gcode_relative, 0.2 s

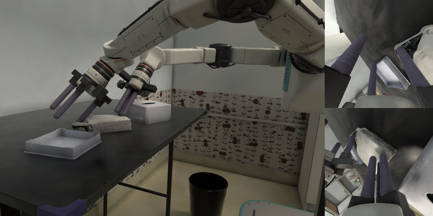R 625 397 793, 13 64 -76, 51 -70 -50, 12. L 712 557 800, 44 50 -75, -37 -66 -66, 81. Camera 191 1028 953, 40 -90 -18, -91 -42 4

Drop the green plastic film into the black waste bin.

T1 G91 G1 X0.2 Y0.3 Z-0.3 A0.0 B0.0 C0.0 S13.7
T2 G91 G1 X-5.5 Y-6.9 Z7.0 A1.1 B-2.7 C-0.5 S80.6
